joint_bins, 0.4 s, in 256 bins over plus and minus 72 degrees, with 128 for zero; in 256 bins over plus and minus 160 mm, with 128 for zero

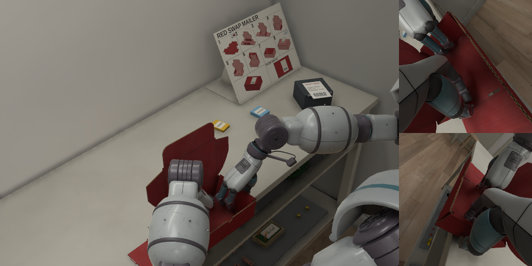R joints 68 43 -59 110 64 -61 -30, 638 -66 28, 17 -7 -98, 16 99 -5, 26, tips 22 36 152, 30 82 155, 5 84 156. L joints 63 36 -48 107 51 -82 -45, 673 121 30, 27 34 -90, -4 94 34, 68, tips 19 -33 155, 29 -52 145, 3 -190 124. Torso joints 445. Base. Camera -90 835 1154, 56 -57 -60, -71 -70 0

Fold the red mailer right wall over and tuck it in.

127 130 129 128 131 131 125 24 128 130 127 128 127 128 128 128 128 128 128 128 128 128 128 128 113 128 128 128 128 128 128 128 128 128 128 128 128 128
